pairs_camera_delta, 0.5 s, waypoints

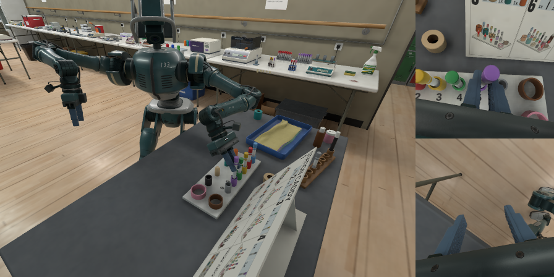R -544 -75 872, -3 92 39, -26 -38 89, 60. L 99 103 753, 45 89 5, -70 39 -60, 12. Base. Camera 1333, 1 -84 -55

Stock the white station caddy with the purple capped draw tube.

R: position x=+0 y=+0 z=+1 rotation rx=+0.0 ry=+0.4 rz=+0.3 | L: position x=+0 y=+15 z=+10 grip=-2
